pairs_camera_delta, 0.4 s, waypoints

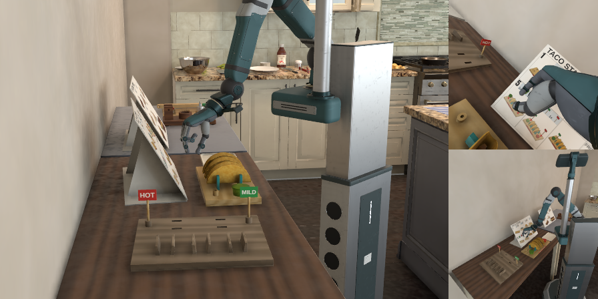R -98 0 1794, -13 99 5, -91 -10 -41, 9, tips 15 29 124, 15 64 125, 6 43 74. Base. Camera 597, -1 -97 -25

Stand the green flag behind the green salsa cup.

position x=+1 y=-1 z=+0 grip=+1 thumb thumb_x=+0 thumb_y=+0 thumb_z=+0 index index_x=+0 index_y=+0 index_z=+0 middle middle_x=+0 middle_y=+0 middle_z=-1 | base forward=+1 left=+0 turn_left=+4.5
